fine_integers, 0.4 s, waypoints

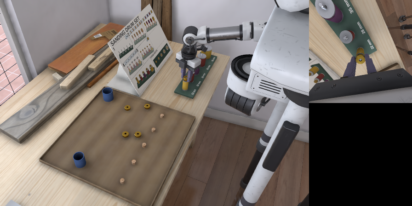R 541 -293 90, 0 0 -100, -95 31 0, 27. Base. Camera 196 713 952, 32 -63 -70, -89 -46 1
54113,-29346,8954,18404,-25408,-36,2668,0,0,0

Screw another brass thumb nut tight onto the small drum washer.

54169,-29248,9154,18271,-25526,15,3968,2,1,0
